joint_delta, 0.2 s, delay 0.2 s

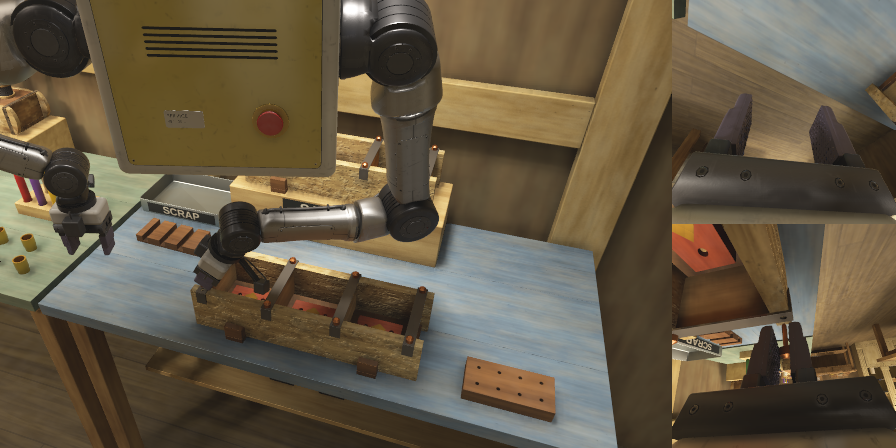R joints 16 14 -103 114 -4 -71 34, 84 103 147, 15 48 -87, -95 30 0, 14. L joints -3 80 -68 137 22 -60 75, 130 345 190, 0 0 -100, 0 -100 0, 61. Torso joints 631. Base. Camera -714 -141 888, 80 -2 -60, 0 -100 2

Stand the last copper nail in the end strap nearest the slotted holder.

R495502499478495522502486
